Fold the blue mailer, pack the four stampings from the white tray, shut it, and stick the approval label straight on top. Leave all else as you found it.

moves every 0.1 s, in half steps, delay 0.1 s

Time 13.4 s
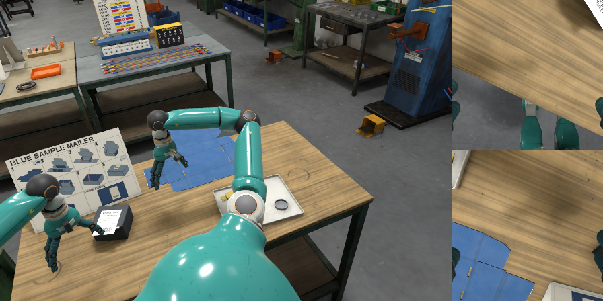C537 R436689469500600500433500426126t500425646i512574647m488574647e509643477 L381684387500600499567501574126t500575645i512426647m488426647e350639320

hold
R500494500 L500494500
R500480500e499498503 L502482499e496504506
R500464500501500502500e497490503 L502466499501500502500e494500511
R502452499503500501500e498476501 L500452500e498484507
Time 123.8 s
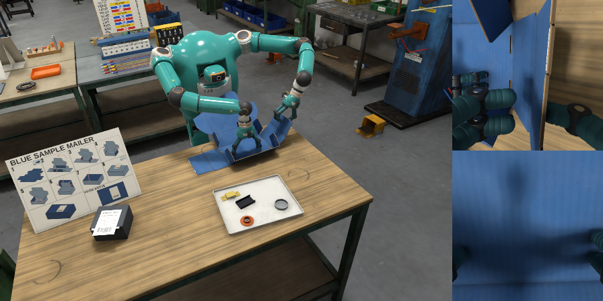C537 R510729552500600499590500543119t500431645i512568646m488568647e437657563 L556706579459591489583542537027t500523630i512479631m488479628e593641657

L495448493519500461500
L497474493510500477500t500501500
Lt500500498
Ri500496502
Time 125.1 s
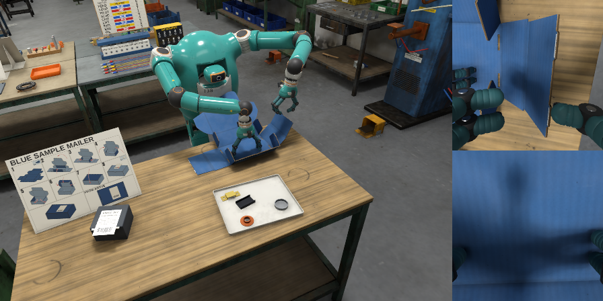C537 R510729552500600499590500543119t500431645i512568646m488567647e437657563 L557694578482598499590517541039t500529630i512472631m488473630e590631650

L434502602506500472500
L435506600508498469500
Rt500503501 L432524586517498466500
L430542570524498463500
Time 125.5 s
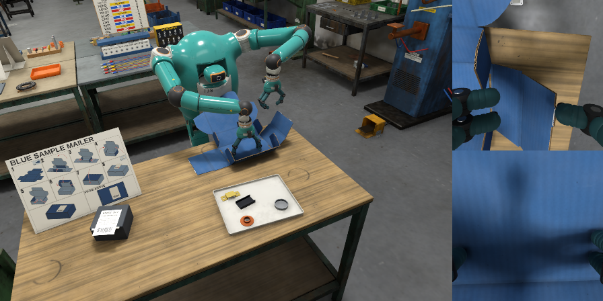C537 R510729552500600499590500543119t500432645i512568647m488567647e438656562 L543695599502600503591497541046t500532629i512469631m488469630e590625654

L443562546524498467500
Ri500494502 L462572523519498478500e450538419
L483562511513498489500e469532454
L496544501
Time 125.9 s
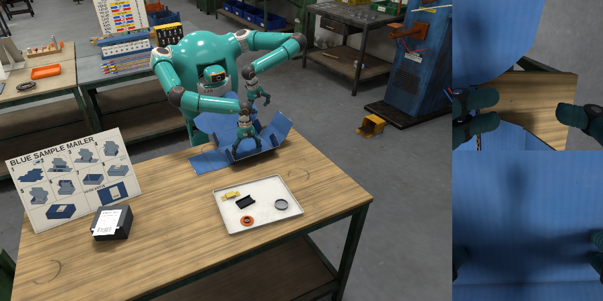C537 R510729552500600500590500543119t500432645i512568647m488567647e438656562 L531707611526595519586469540047t500532629i512468631m488469630e580631635

L501524497
L504510499
hold
hold
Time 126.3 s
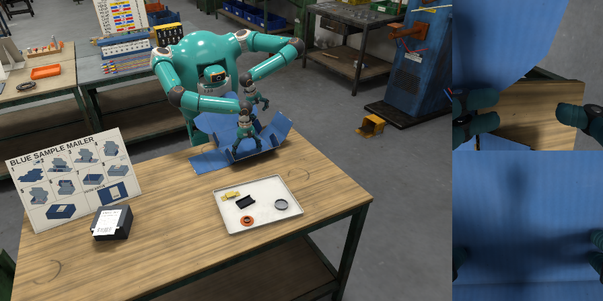C537 R510729552500600500590500543119t500432645i512568647m488567647e438656562 L531713612527594521586466539047t500532629i512468631m488469630e578634632

L505506490
L508508482
L509504479504500500500
L510496477509498501500
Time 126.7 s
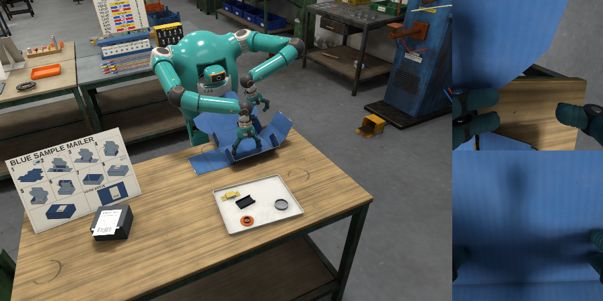C537 R510729552500600500590500543119t500432645i512568647m488567647e438656562 L531714610527594521586467539047t500532629i512468631m488469630e578635632

L511488468515494501500
L515484462522492500500m500499501
L516486458527490503500m500498501
L518490457529488504500
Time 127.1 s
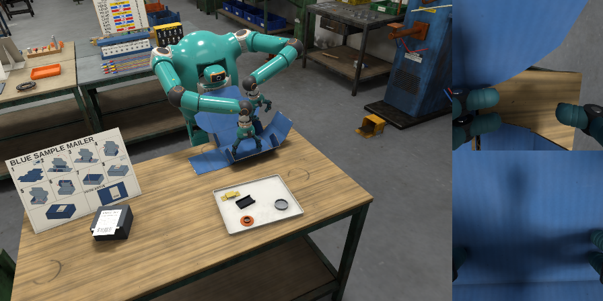C537 R510729552500600499590500543119t500432645i512568647m488567647e438656562 L533711604526591532585463538046t500533629i512468631m488470630e575635629

Ri500494501 L520498456533486509500m500497501e464512467
L520504456535484514500e455508461
L518510459533484513500m500496502e451512461
Rt500502502 L515514466528486513500e452520463
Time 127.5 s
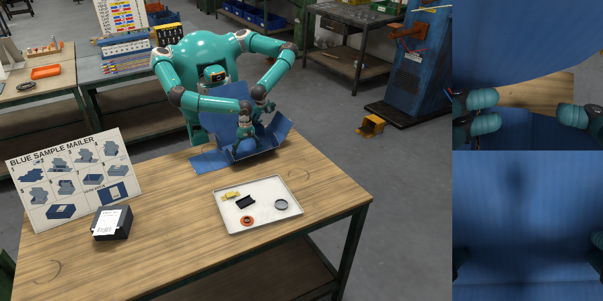C537 R510729552500600499590500543119t500432645i512567646m488567647e438656563 L537709595513580558584460537046t500533629i512468631m488470630e565637620

Ri500494502 L512514476523488508500m500495502e460520473
Rm500502499 L509512486514494503500m500495503e469516480
L504510494506498500500m500494503e483510489
Rt500503500 Le494506496
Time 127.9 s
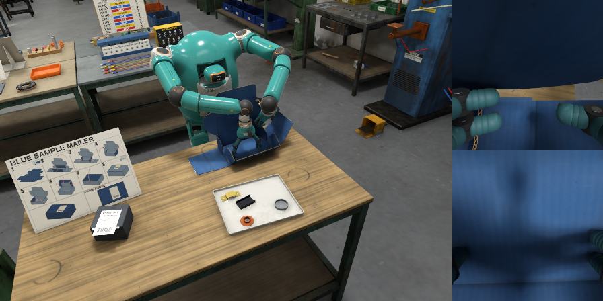C537 R510728552500600499590501543119t500431647i512567646m488567647e438656563 L539710590504573568583460538046t500533629i512469630m488470630e559640616

Rt500503500m500501500 L502510499m500494502
Rm500499501 Lm500493502
R496520501t500505500i500492501m500494501
R496500501t500512500i500486501m500487501
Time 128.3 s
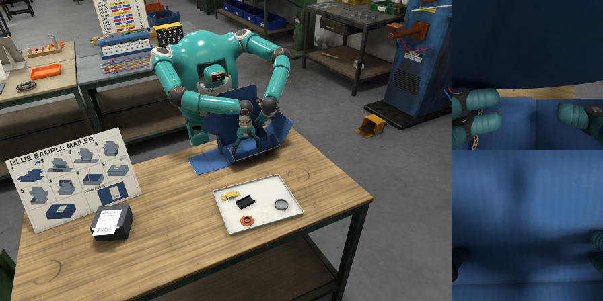C537 R510729552500600500590501543120t500431646i512567646m488569646e438656563 L539710590504573569583460538046t500533629i512469630m488470630e559640616

R496474501497502508500 Lm500492503
R493436498t500509499i500487500m500487500 Lm500491503
R487408494500502504500t500505500i500489500m500489500
R466408485503502507500t500504500i500489499m500489500
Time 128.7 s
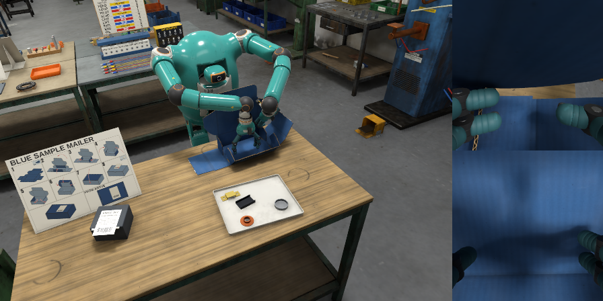C537 R509722552497600498591503542096t500443646i512554647m488557647e438652561 L539710590504573568584460538046t500533629i512469631m488470631e559639616

R448418475504502511500t500505500i500488494m500488497 Lm500492502
R434432461506500515500t500507500i500488489m500488493 Lm500492502
R428452451505500519500t500509500i500488485m500488487
R424480437502502523500t500509496i500496493m500490486e480476493 Lm500491502
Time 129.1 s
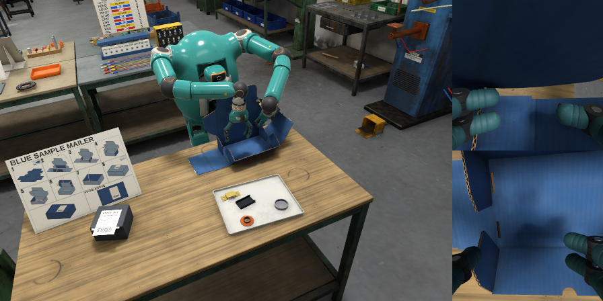C537 R499703547490599500591509541076t500448646i512539642m488542644e431642558 L539710590504573568583460538047t500533629i512469631m488469631e559639616

R426506430500502523500t500509493i500496494m500496493e488488496
R437518436499502520500t500509490m500497495e496500500
R450522448499502515500t500508490e500506500
R469530469500500511500t500504494
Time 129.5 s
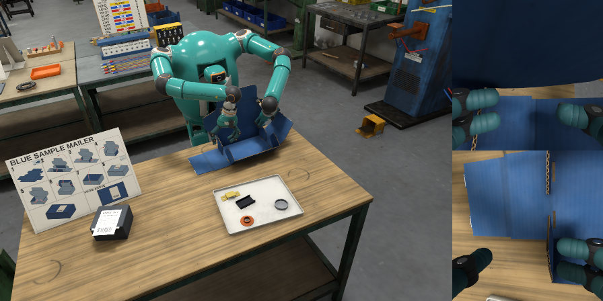C537 R482701533474597501589523540056t500460640i512532632m488533632e427639557 L539710590504573568583460538047t500533630i512469631m488469631e559639616

R489534487t500503495
R499522496t500502496 Lm500491502
Rt500505500i500497499m500498500
Rt500510500i500492497m500492498
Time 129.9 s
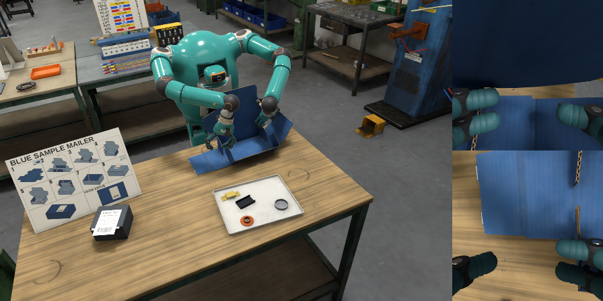C537 R478706529470595501588527540049t500465631i512531631m488531630e428641557 L539710590504573568583460538047t500533630i512469631m488469631e559639616

Rt500501499i500501500m500501500
hold
hold
hold
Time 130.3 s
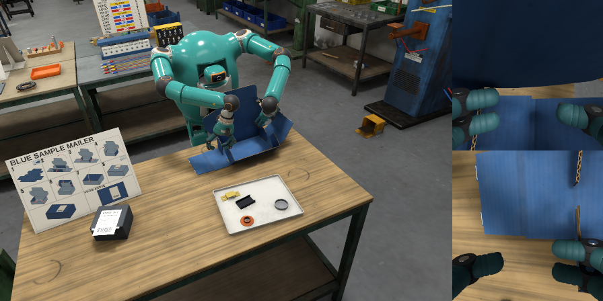C537 R478706529470595501588527540043t500469630i512529630m488529630e427641557 L539710590504573568583460538047t500533630i512469631m488468631e559639616

R502504499
hold
hold
Lm500491503
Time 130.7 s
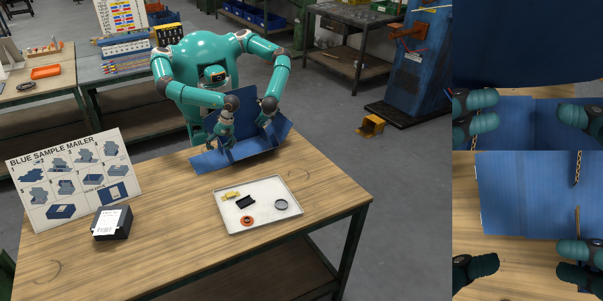C537 R478707529470595501588527540047t500467630i512532631m488532630e428641557 L539710590504573568583460538047t500533630i512469631m488469630e559639616

hold
R501506497
R501514497
R499518503
R495516510
R491512521
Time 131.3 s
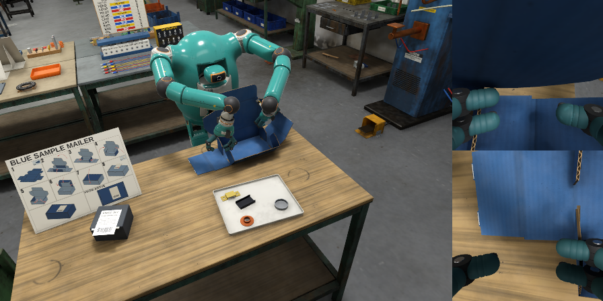C537 R478709529470595501588527540047t500467630i512532631m488531630e428643558 L539710590504573568583460538047t500533630i512469631m488469631e559639616

R484514532
R480518538m500502502 L500510500504500499500
R480522538m500503503
R482528537
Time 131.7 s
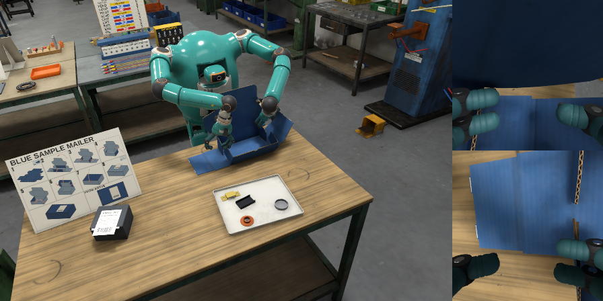C537 R475711536471596501588526540046t500467630i512532631m488529629e420644556 L539710590503573569584460538047t500533630i512469631m488468631e559640616

R483532534501502504500m500505503
R485530527
R487524518m500506504
R491520510m500506504
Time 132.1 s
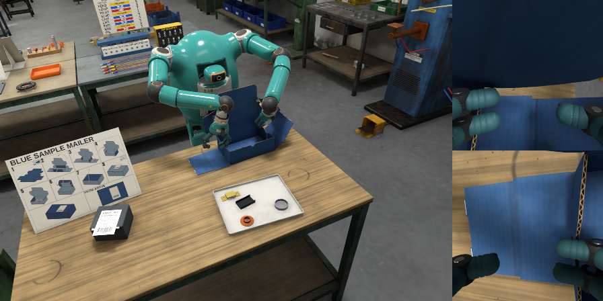C537 R472715543471596501588526540046t500467630i512532631m488529629e417646556 L539710590503573569584460538047t500533630i512469631m488469631e559640616

R495518504m500506504
R496518500m500507504
R496518500
Rm500508504
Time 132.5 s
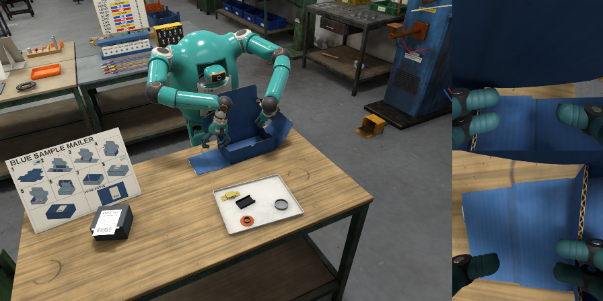C537 R472715544472596501588525540046t500467630i512531630m488529630e415647556 L539710590503573569584460538047t500533630i512469631m488468631e559640616

hold
Rm500509504
L502500499499500498500t500493500i500505500m500502501
Rm500510504 L507480495496502500500t500491500m500504500e504466500
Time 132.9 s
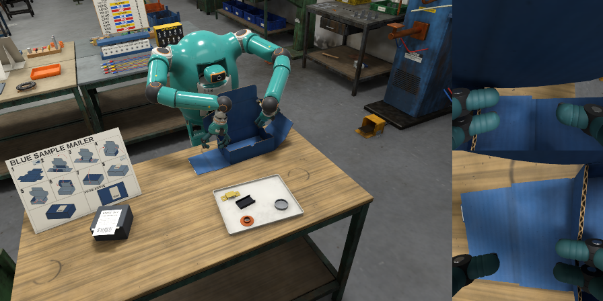C537 R472715544473596501588525540046t500467630i512531630m488529630e415647556 L539710590503573568584461538047t500533630i512469631m488468631e559640616

Ri500502501 L518458487481506505500t500493500i500505500m500506499e524436517
R496518500m500511504 L532440477458510514500t500496500i500505500m500509499e560420550
L543446477444510521500t500498500i500505500m500505500e586434580
Rm500510504 L551464483441506529500t500503500i500501500m500501500e597466602
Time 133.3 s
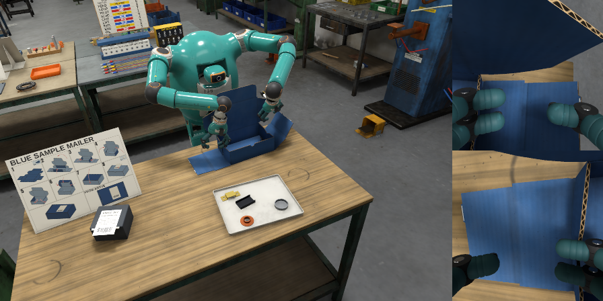C537 R472715544473596501588524540047t500467630i512531630m488531630e415647556 L544700586501587550588476541033t500525630i512475630m488474631e566628621

L553480488442502537500t500498498i500503499m500503499
L555494494443498541500t500499500i500501500m500502500
L558510501447496546500t500496498i500504498m500505498
Ri500502502m500510505 L565520507453496550500t500491496i500509497m500509497
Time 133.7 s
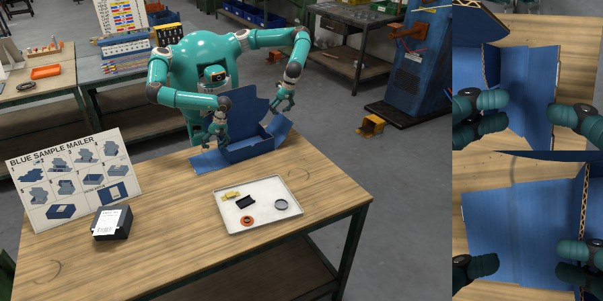C537 R472715544473596501588524540047t500467630i512531630m488531630e415647556 L555697583474596508589521541030t500524629i512477630m488477630e586625646

L574538514458496553500t500498500i500502500m500502500
L582564524466496556500t500502502i500498502m500498502e526572578
Ri500502501m500510504 L562588521473498551500m500495502e510584537
L521604505480500538500e496594501
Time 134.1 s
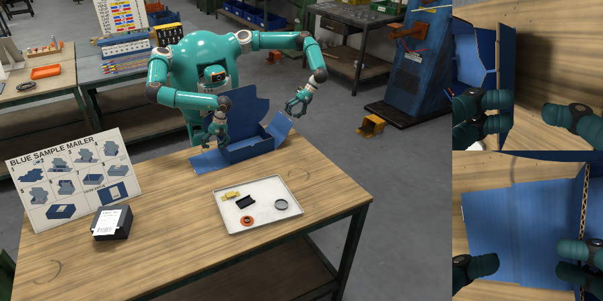C537 R472715544473596501589524540047t500467630i512532631m488531631e415647556 L570707587438576481570564532024t500521629i512480630m488480630e596637668

L480594488488500524500e490586485
L453562477494500513500i500499500
L445526474497500508500
Ri500502501m500510503 L453502477498500507500
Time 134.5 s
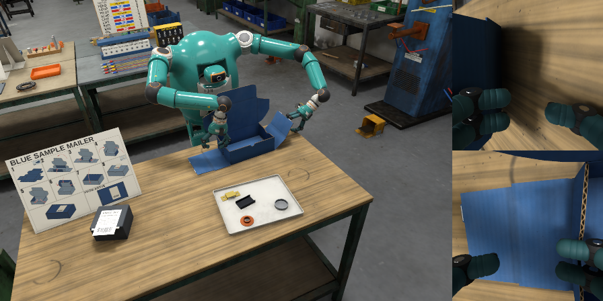C537 R472715544473596502589524540047t500467630i512532631m488532631e415647556 L564723584426563475558578526029t500523630i512478631m488477631e594655666

L458490480495500510500e495522498
L457482478493500516500e492530501
L453480479492500523500e488544502
L453474477487500528500e484556504
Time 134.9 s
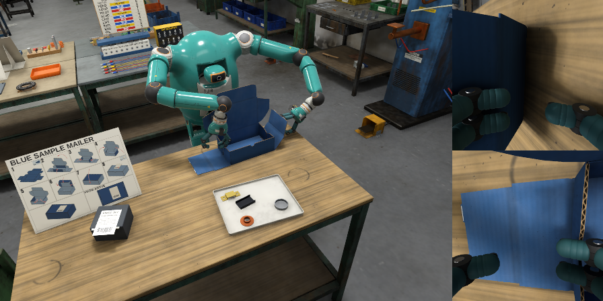C537 R472715544473596502588524540048t500467630i512532631m488532631e415647556 L554720580421554472550584522029t500524630i512477631m488477631e593660665

L464484484488500526500e484552502
Rm500509503 L486492491e492526501
hold
hold
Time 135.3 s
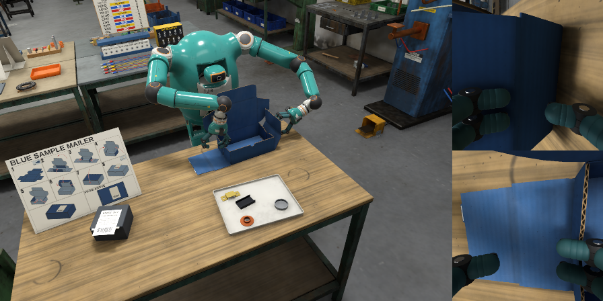C537 R472715544473596502588524540048t500467630i512532631m488532631e415647556 L548716577414541469537591517029t500524630i512477631m488477631e590669666

Rm500508503
hold
L499504498
hold
L498502501
Ri500502500 L500502500
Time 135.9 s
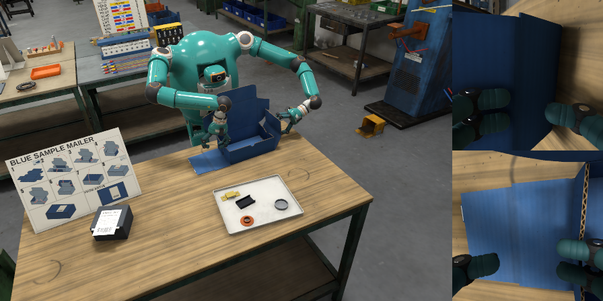C537 R472715544473596502588524540048t500467630i512532631m488532631e415647556 L548716577414541469537591517029t500524630i512477631m488477631e590669666

hold
Rm500507503
hold
Ri500501501 L499500496
L481492490499500503500e495512498
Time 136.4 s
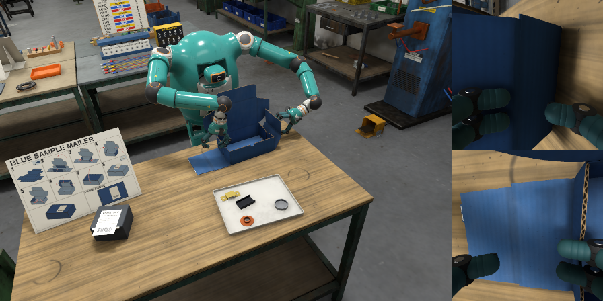C537 R472715544473596502588524540048t500467630i512532630m488532631e415647556 L548716578414541469537591517029t500524630i512477631m488477631e590669666

L463482482498500505500e490520495
L455480479500500500500e494506490
L457484478504500494500m500500501e501488485
Ri500501501 L465492481503500497500
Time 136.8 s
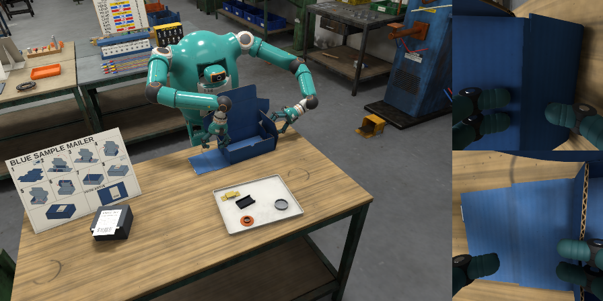C537 R472715544473596501588524540048t500467630i512532630m488532631e415647556 L540713574414540469537592516029t500524630i512477631m488478630e589670664

Rm500507503 L471502485
L479522489506500487500
L486538492515500466500
Ri500501502 L487532494526500445500
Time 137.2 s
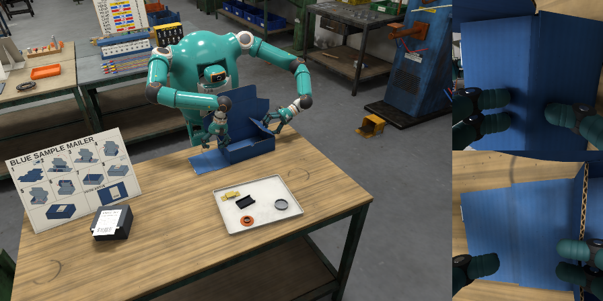C537 R472715544473596501588524540047t500467630i512532630m488532631e415647556 L535713572416545470541589518028t500523629i512477631m488477631e589670662

L486516492533500434500e501402435
L489518494526500441500i500502500e489418433
L493528494520500456500t500499500i500502499m500503499e484454446
L497538497512500476500t500496499i500503499m500504498
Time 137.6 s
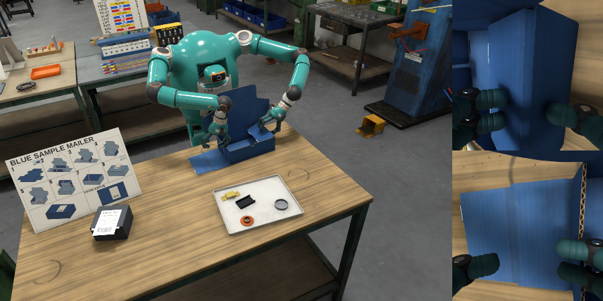C537 R472715544473596502588524540048t500467630i512531631m488533631e415647556 L533718571446582483576556533032t500524629i512476631m488475631e588651648

Rm500505504 L499538498
Ri500502501m500504504 L500526500m500502499
Lm500502500
L497508499i500503499
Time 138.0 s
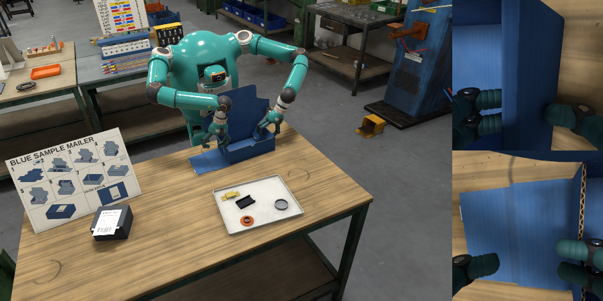C537 R472715545473596502589524540048t500467630i512531631m488533631e415647556 L534723571452586485579550535028t500522628i512477630m488477630e587652647

Lt500497500m500503500
Rm500505503
Ri500502500 Lt500497499i500504499m500503499
Lt500496499m500503499
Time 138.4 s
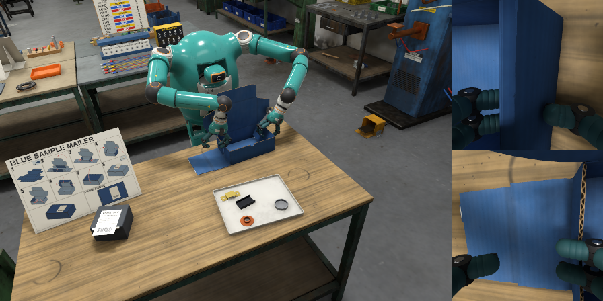C537 R472715544473596502589524540047t500467630i512531631m488532631e415647556 L534724571452587485579550535027t500522628i512477630m488477630e587652647

Rm500505503 Lt500495499i500505499m500504499
L499508498502500499500
L500510500t500494499i500505499m500504499
L502512499503502497500t500494499i500505499m500504499
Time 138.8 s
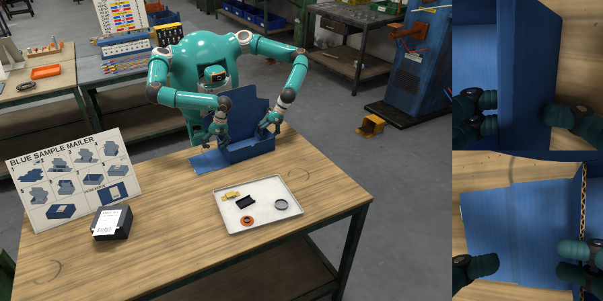C537 R472715544473596501588524540047t500467630i512532631m488532631e415647556 L534724571452587486579549535024t500520627i512479629m488479629e587652647

L503514501t500494499i500505499m500504499
L504516500503500497500i500506498m500505499
L504518500503500497500t500495499i500507498m500506499
L505518502t500495500i500508498m500507499
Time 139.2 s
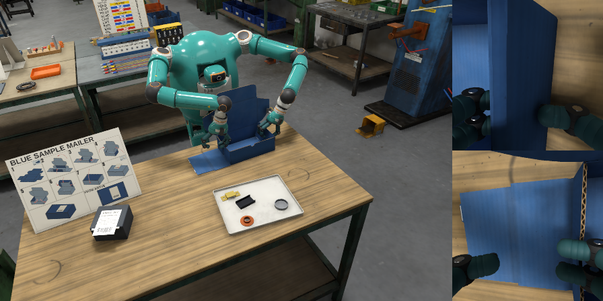C537 R472715544473596501589524540047t500467630i512532630m488532631e415647556 L535725572454588487581547536019t500516626i512480629m488480629e587652646

L507518502501500497500m500507498
Lt500495500i500509497m500508497
hold
Ri500501501m500505503 Lt500495500i500511496m500509497
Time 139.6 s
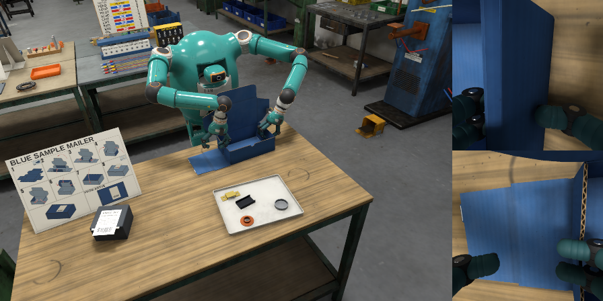C537 R472715544473596501589524540047t500467630i512532630m488532631e415647556 L535725572456589487581546536017t500514625i512480629m488481630e587652646

hold
Ri500500501 L504516500
Lt500495499i500512495m500510496
hold
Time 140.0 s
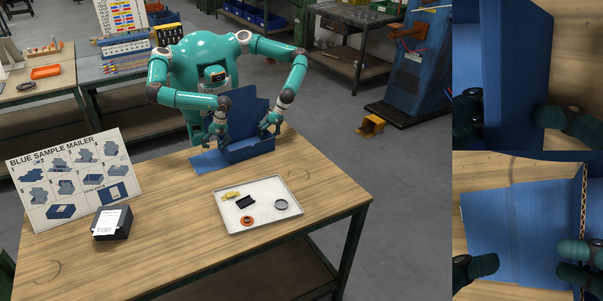C537 R472715544473596501589524540047t500467630i512532630m488532631e415647556 L535725572456589487581546536016t500514625i512480629m488481629e587652646

Ri500501501 Lt500494499m500511496
hold
hold
Lt500493499i500513495m500511495
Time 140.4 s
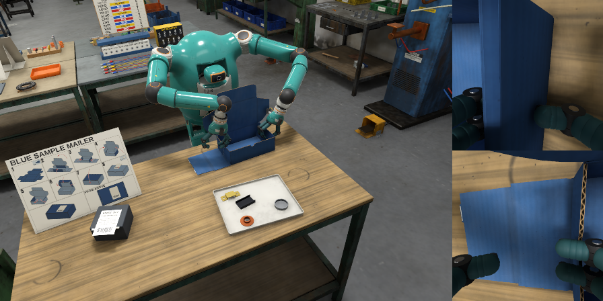C537 R472715544473596501589524540047t500467630i512531631m488532631e415647556 L535725572456589487581546536015t500514625i512481629m488482629e587652646

Ri500502501
hold
Lt500492499i500514494m500512495
hold
